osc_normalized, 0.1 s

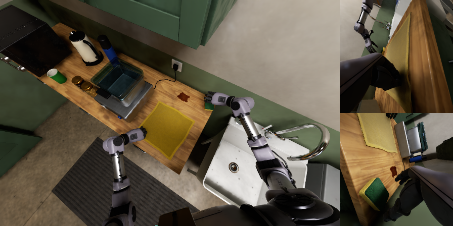R 524 -401 991, 52 -17 -84, 39 92 5, 88, tips 15 -5 125, 25 98 125, 5 98 125, -15 99 122, -38 93 108. L 433 130 918, 49 -19 -85, 17 98 -13, 0, tips 15 -42 125, 21 -56 125, 5 -54 125, -11 -52 122, -29 -53 110. Base. Camera 216 -14 1712, 37 -9 -92, -24 -97 0

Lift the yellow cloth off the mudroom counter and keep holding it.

[0.000, 0.000, 0.000, 0.000, 0.000, 0.000, -0.83, 0.000, 0.000, 0.000, 0.000, 0.000, 0.000, 0.000, 0.000, 0.000, 0.000, 0.000, 0.000, 0.000, 0.000, 0.000, -0.003, -0.002, 0.013, 0.001, 0.009, -0.023, 0.47, 0.000, 0.035, -0.006, 0.000, -0.034, -0.004, 0.000, -0.021, 0.003, -0.002, -0.030, 0.000, -0.005, -0.007, -0.004, 0.000, 0.000, 0.000]
